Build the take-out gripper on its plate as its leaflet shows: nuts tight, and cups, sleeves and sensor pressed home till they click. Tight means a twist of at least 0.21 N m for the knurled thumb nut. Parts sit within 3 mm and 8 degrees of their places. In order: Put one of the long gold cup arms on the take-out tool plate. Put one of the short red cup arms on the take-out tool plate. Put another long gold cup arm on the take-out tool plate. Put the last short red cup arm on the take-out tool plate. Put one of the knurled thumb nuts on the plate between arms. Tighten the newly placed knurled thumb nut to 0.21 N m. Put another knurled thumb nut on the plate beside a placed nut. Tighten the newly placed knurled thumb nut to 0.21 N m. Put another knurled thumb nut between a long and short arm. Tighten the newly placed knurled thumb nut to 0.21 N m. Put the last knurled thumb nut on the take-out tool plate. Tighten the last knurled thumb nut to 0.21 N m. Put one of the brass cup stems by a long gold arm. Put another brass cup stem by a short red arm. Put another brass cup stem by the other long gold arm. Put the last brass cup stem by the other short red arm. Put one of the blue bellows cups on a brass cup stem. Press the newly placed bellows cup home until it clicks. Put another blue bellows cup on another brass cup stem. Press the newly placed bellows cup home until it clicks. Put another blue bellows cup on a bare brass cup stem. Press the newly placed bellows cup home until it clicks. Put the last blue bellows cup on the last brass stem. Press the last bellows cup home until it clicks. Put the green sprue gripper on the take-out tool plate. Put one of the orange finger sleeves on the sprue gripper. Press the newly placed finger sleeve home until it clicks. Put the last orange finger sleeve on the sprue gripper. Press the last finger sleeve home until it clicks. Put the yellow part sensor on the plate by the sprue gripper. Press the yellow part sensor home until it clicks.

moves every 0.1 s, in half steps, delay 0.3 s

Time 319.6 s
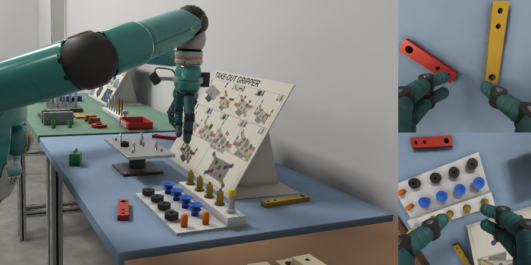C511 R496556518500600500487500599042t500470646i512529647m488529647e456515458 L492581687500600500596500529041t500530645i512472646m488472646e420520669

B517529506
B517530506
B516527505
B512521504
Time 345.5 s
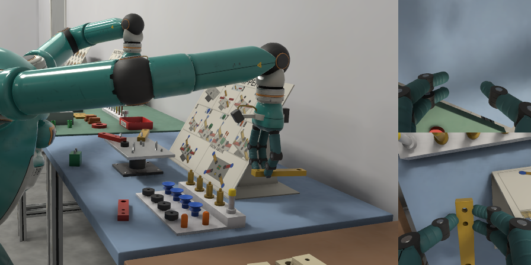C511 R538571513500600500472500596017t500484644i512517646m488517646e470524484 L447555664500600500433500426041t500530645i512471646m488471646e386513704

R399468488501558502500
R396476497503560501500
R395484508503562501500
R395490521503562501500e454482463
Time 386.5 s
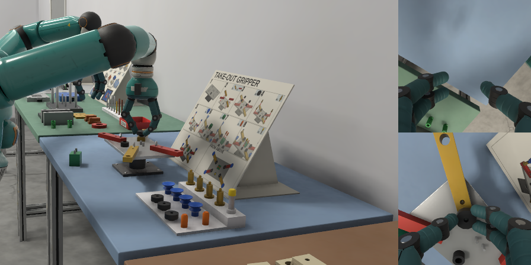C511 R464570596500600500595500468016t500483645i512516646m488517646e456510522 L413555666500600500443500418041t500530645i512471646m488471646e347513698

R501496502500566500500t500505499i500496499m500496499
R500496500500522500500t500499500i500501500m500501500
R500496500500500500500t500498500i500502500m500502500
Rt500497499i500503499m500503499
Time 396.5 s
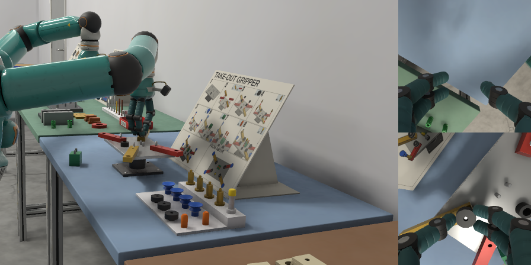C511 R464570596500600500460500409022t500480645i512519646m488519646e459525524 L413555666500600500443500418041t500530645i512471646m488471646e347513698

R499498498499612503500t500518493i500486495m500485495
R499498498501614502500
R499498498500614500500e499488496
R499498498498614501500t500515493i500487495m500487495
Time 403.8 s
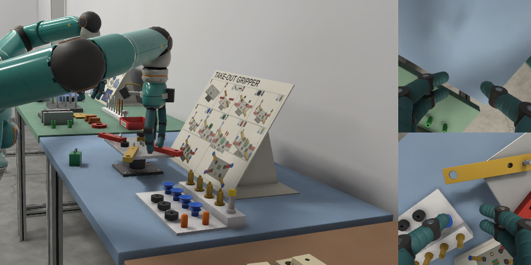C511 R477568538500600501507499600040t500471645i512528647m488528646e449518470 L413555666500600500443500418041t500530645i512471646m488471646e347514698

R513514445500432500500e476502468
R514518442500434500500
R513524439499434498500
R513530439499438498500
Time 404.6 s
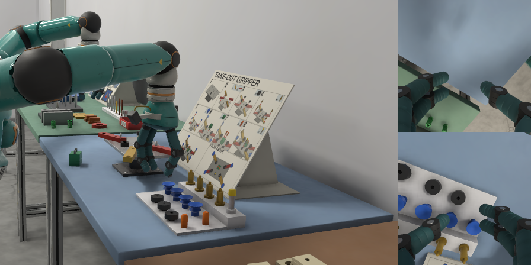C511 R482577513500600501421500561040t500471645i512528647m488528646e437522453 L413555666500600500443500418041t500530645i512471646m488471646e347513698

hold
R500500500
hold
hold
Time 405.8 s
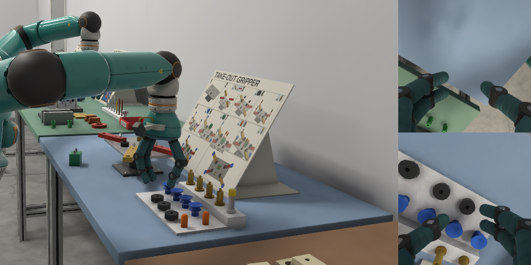C511 R483580511500600500417500555040t500471645i512528647m488528646e437523453 L413555666500600500443500418041t500530645i512471646m488471646e347513698

R498532501t500506499i500495499m500495499
R500524500t500501500i500499500m500499500
R500518500t500505499i500496499m500496499
R500510500t500498501i500502501m500501501
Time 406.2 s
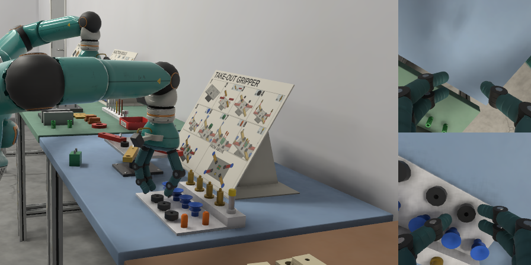C511 R482586511500600501417499555034t500474645i512525646m488526646e436524452 L413555666500600500443500418041t500530645i512471646m488471646e347513698

R500504500
hold
R500500500t500504500i500496500m500497500
Rt500511500i500488500m500488500
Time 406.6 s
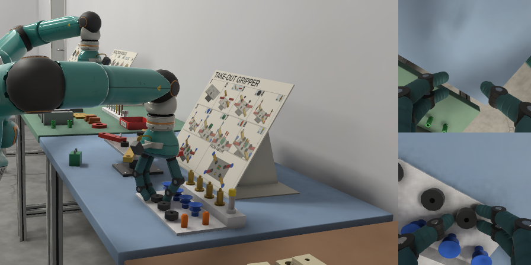C511 R482589511500600501417499555032t500476645i512524647m488524646e437525452 L413555666500600500443500418041t500530645i512471646m488471646e347513698

Rt500505499i500496499m500497499
Rt500509497i500492498m500492498
Rt500512495i500491497m500491497
Ri500491497
Ri500491497
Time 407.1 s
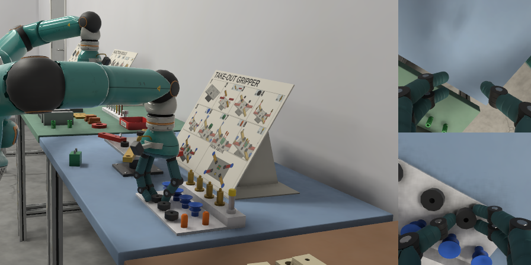C511 R482589511500600501417499555021t500481646i512518647m488519647e437525452 L413555666500600500443500418041t500530645i512471646m488471646e347513698

Rm500491497
hold
R500498500
R499482503
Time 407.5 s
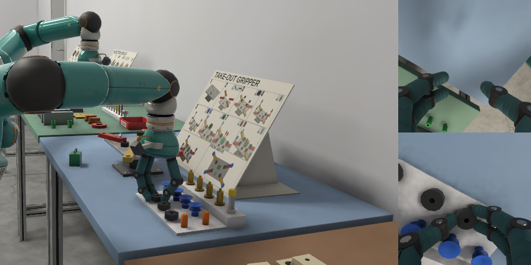C511 R482589511500600501417499555018t500483644i512517646m488518646e437525452 L413555666500600500443500418041t500530645i512471646m488471646e347513698

R497464505500498500500
R493444517500484500500e503480509
R486432534500468500500
R477432556500454500500
R471440571497444499500
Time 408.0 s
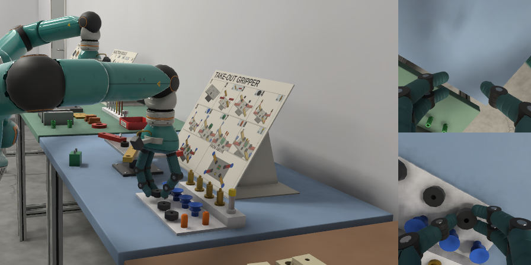C511 R482584512500600501416499554018t500483644i512517646m488518646e437523452 L413555666500600500443500418041t500530645i512471646m488471646e347514698

R468454580497438499500
R467466583500438500500
R467474583501438502500
R466480581500436500500e536494557
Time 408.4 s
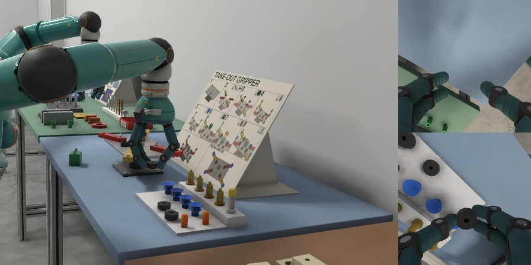C511 R477572522500600500404500526018t500483644i512517646m488518646e441521458 L413555666500600500443500418041t500530645i512471646m488471646e347514698

R467484579500436500500e533492561
R469488578500436500500e531496561
R469492578501438502500e529496568
R468492580502438499500
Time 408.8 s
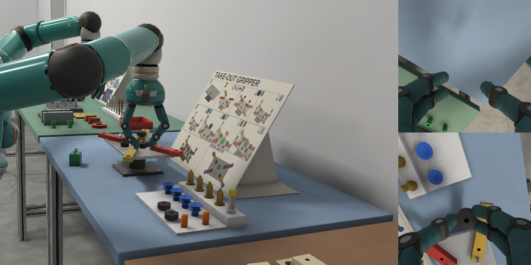C511 R470566539500600500402500480018t500483644i512517646m488518646e449520470 L413555666500600500443500418041t500530645i512471646m488471646e347513698

R465496584500436500500
R465496585500436500500
R465500590500438500500
R463502591502440499500
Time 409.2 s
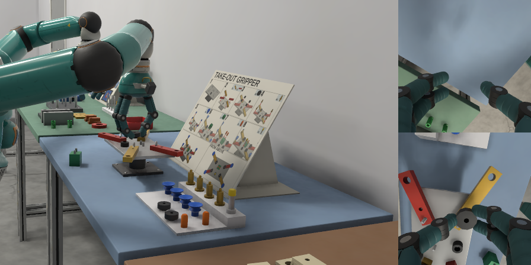C511 R464564556500600500422500437018t500483644i512517646m488518646e455519484 L413556666500600500443500418041t500530645i512471646m488471646e347514698

R462506589503446501500e507502590
R467508583503456501500e502502582
R474512566502470499500e499504566
R481514544500484500500e498506545
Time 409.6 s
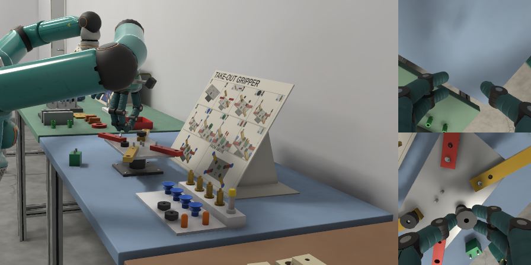C511 R455563578500600500464499407018t500483644i512517646m488518646e460520508 L413555666500600500443500418041t500530645i512471646m488471646e347514698

R491508522500492500500
hold
hold
hold
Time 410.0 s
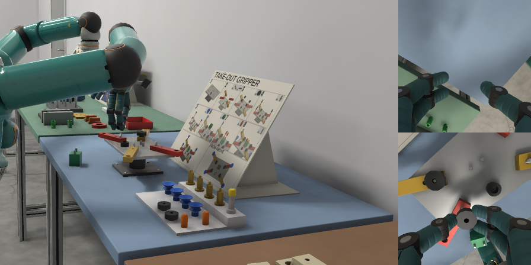C511 R450566590499600499482499402018t500483644i512517646m488518646e460521518 L413556666500600500443500418041t500530645i512471646m488471646e347514698

R502502499
R506504500
R506504500497500499500
R506504498
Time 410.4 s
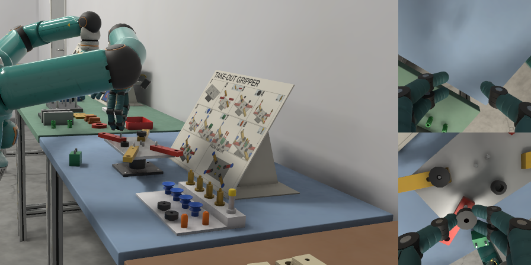C511 R450566590499600500483500401018t500483644i512517646m488518646e459521518 L413555666500600500443500418041t500530645i512471646m488471646e347514698

R504506499
R502510499
R500512500
R500512500
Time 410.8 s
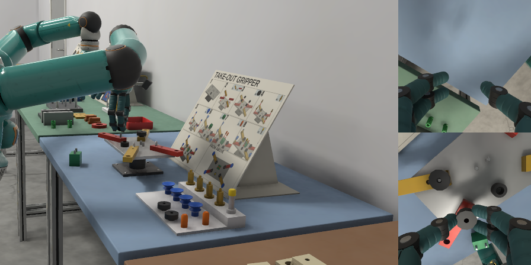C511 R451566590500600499483499401018t500483644i512517646m488518646e460522519 L413555666500600500443500418041t500530645i512471646m488471646e347514698

R500512500
R500500500
hold
hold
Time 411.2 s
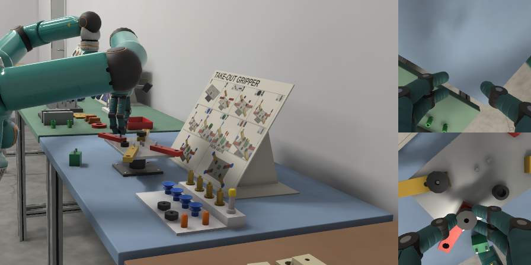C511 R451569590500600499483499401018t500483644i512517646m488518646e460523519 L413555666500600500443500418041t500530645i512471646m488471646e347514698

hold
hold
hold
R500492500
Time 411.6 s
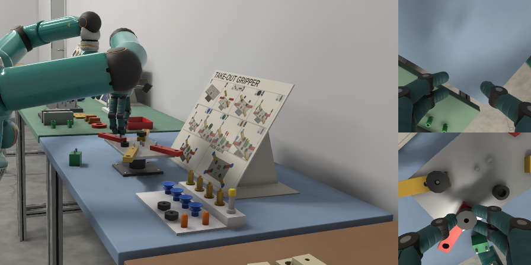C511 R451569590500600499483499401018t500483644i512517646m488518646e460523519 L413555666500600500443500418041t500530645i512471646m488471646e347514698

R500484500
hold
R500496500
hold
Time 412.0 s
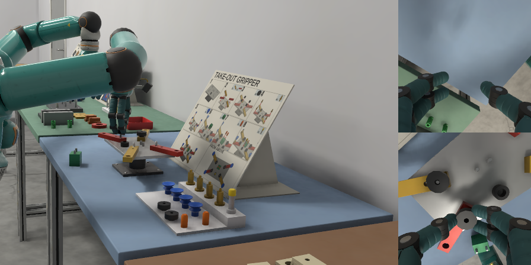C511 R451568590500600499483499401018t500483644i512517646m488518646e460523519 L413555666500600500443500418041t500530645i512471646m488471646e347514698

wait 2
R500502500497500499500
R500506500
R500508500
R500512500
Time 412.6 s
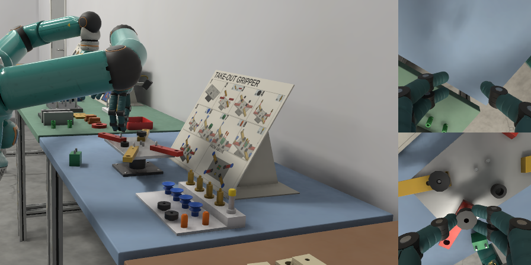C511 R451566590500600499483499401018t500483644i512517646m488518646e460522519 L413555666500600500443500418041t500530645i512471646m488471646e347514698

R500512500
R500512500
R500500500
hold
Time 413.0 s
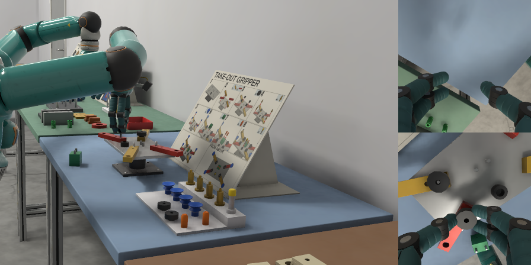C511 R451568590501600498483498401018t500483644i512517646m488518646e460523519 L413555666500600500443500418041t500530645i512471646m488471646e347514698

hold
hold
hold
hold
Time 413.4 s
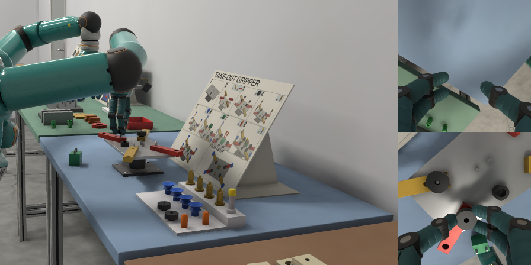C511 R451568590500600498483498401018t500483644i512517646m488518646e460523519 L413555666500600500443500418041t500530645i512471646m488471646e347514698

R500492500
R500486500
R500488500
hold
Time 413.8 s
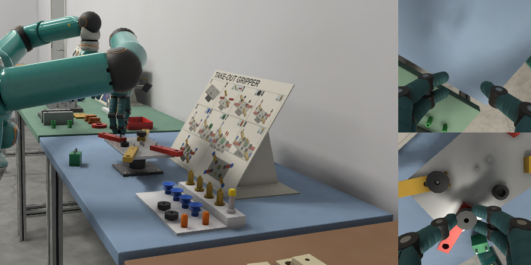C511 R451568590500600498483498401018t500483644i512517646m488518646e460523519 L413555666500600500443500418041t500530645i512471646m488471646e347514698

hold
hold
hold
R500502500
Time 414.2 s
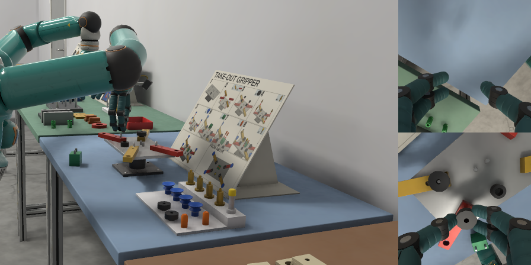C511 R451566590500600498483498401018t500483644i512517646m488518646e460522519 L413555666500600500443500418041t500530645i512471646m488471646e347514698

R500504500
R500508500
R500512500
R500512500
R500512500
R500512500
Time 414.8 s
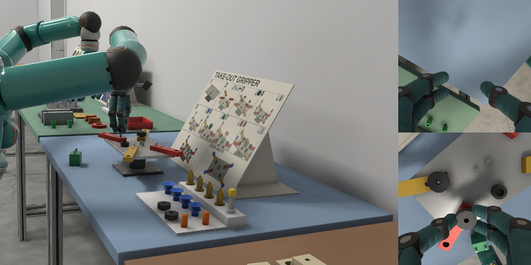C511 R451568590501600498483498401018t500483644i512517646m488518646e460522519 L413555666500600500443500418041t500530645i512471646m488471646e347514698

R500496500
hold
hold
hold
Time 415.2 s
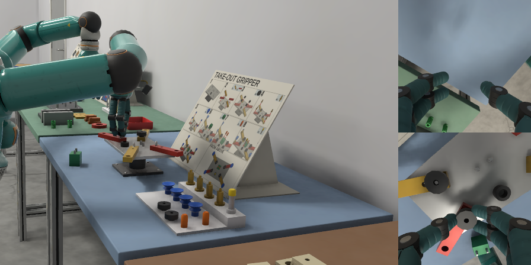C511 R451570590500600498483498401018t500483644i512517646m488518646e460524519 L413555666500600500443500418041t500530645i512471646m488471646e347514698

hold
hold
R500492500
R500484500
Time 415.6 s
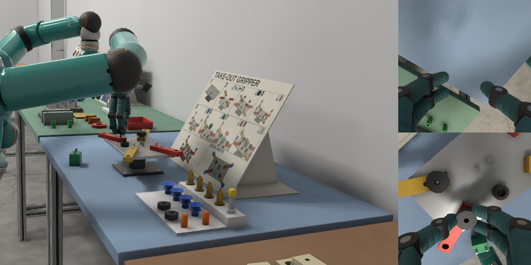C511 R451569590501600498483498401018t500483644i512517646m488518646e460523519 L413555666500600500443500418041t500530645i512471646m488471646e347514698

R500486500
hold
hold
hold
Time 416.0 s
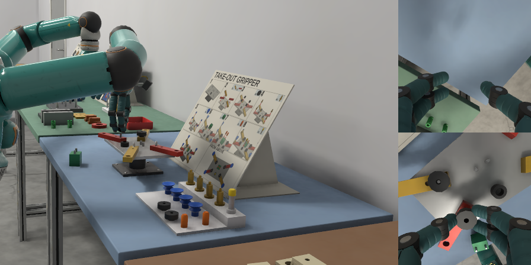C511 R451566590501600498483498401018t500483644i512517646m488518646e460522520 L413555666500600500443500418041t500530645i512471646m488471646e347514698

R500502500499500498500
R500504500
R500508500
R500510500
R500512500
R500512500
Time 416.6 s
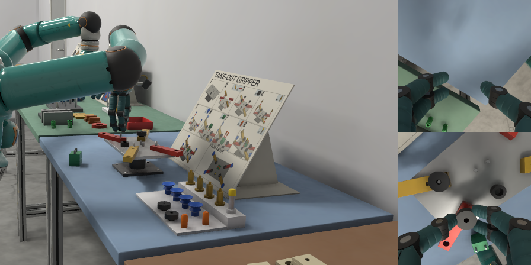C511 R451567590501600497483498401018t500483644i512517646m488518646e460522520 L413555666500600500443500418041t500530645i512471646m488471646e347514698

R500512500
R500498500
hold
hold
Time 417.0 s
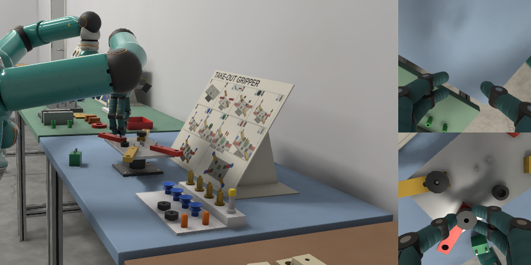C511 R451570590501600497483498401018t500483644i512517646m488518646e460524519 L413555666500600500443500418041t500530645i512471646m488471646e347514698

hold
hold
hold
hold
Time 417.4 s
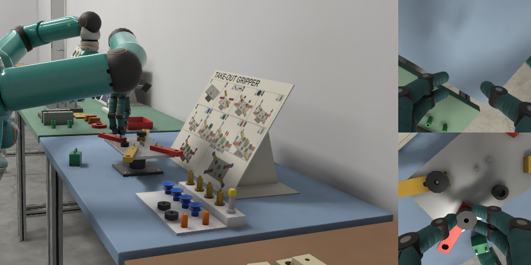C511 R451569590501600497483498401018t500483644i512517646m488518646e460523520 L413555666500600500443500418041t500530645i512471646m488471646e347514698

R500504500
R500506500
R500508500
R500508500
hold
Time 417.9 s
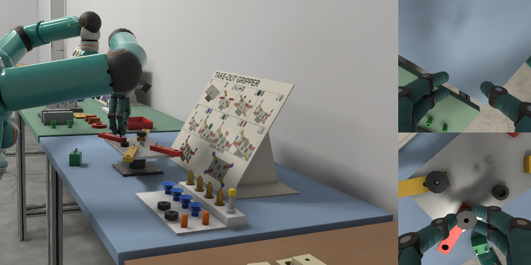C511 R451569590501600497483498401018t500483644i512517646m488518646e460524519 L413555666500600500443500418041t500530645i512471646m488471646e347514698

R502502499
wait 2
R502500499503548501500t500512495i500489496m500489496
R503498497506596500500t500517493i500486494m500485494
R503498497504614501500t500518492i500485494m500484494e499486485
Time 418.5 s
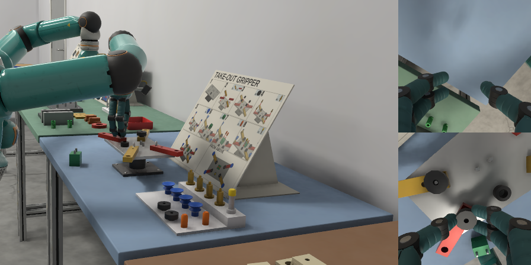C511 R451570590501600497483498401018t500483644i512517646m488518646e460524519 L413555666500600500443500418041t500530645i512471646m488471646e347514698

R504498499503614501500
R504498499500616500500i500486495
R501498497500616500500e496482495
R501498497500616500500
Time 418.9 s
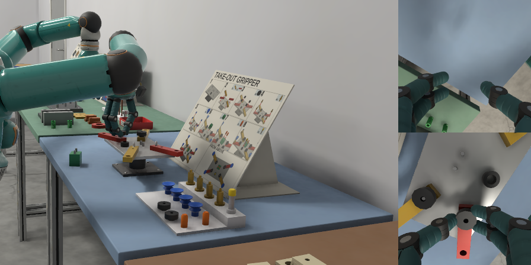C511 R451570590500600500434500425017t500483644i512516645m488517645e460523517 L413555666500600500443500418041t500530645i512471646m488471646e347514698

R501498497500618500500e496480493
R501498497501618502500
R499498498501616502500
R499498498500616500500e494478496
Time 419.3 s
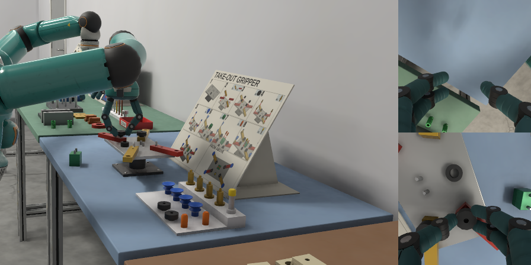C511 R451570590501600500400501499017t500483644i512516646m488517646e459520516 L413555666500600500443500418041t500530645i512471646m488471646e347514698

R499498498500616500500
R500498500500616500500
R500498500501616502500e494480500
R500498500501616502500
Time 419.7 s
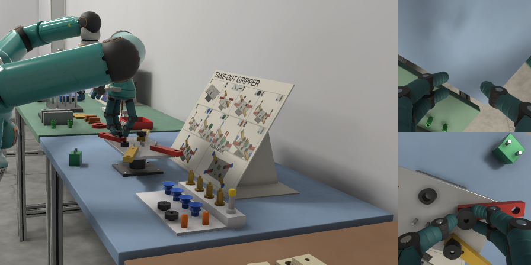C511 R451570589501600500443500582017t500483644i512516646m488517646e458515515 L413555666500600500443500418041t500530645i512471646m488471646e347514698

R500498500500616500500e491474499
R501498502500616500500
R499498503500616500500
R501498502501616502500e491476503
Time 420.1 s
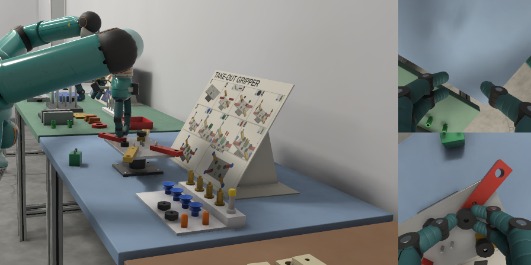C511 R450570589500600500524500597017t500483644i512516646m488517646e457511515 L413555666500600500443500418041t500530645i512471646m488471646e347514698

R501498502501616502500
R501498502500616500500
R501498502500616500500e489476504
R501498502500616500500
